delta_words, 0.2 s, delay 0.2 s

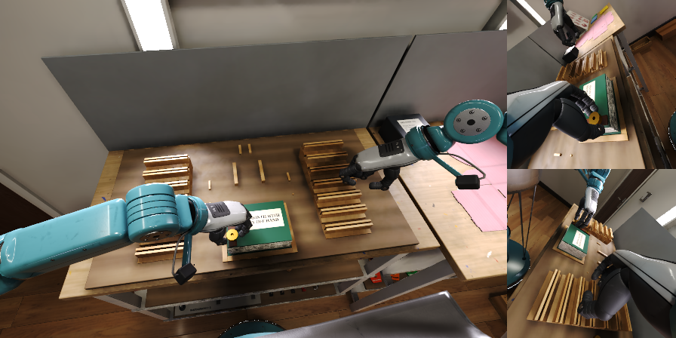R 244 438 293, 0 100 0, -98 0 22, 15, tips 17 26 106, 17 68 108, 6 44 75. L -48 494 201, 1 100 0, -82 0 -57, 27, tips 15 -26 125, 23 -68 125, 7 -68 125. Base. Head -12 52. Camera 1383, 0 79 62, 100 0 0

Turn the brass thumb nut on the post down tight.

R right 0 open 1t500500500i500500500m500500499 L down 1 cw 1 close 22t500492500i500504500m500504500 B500500500 E499500
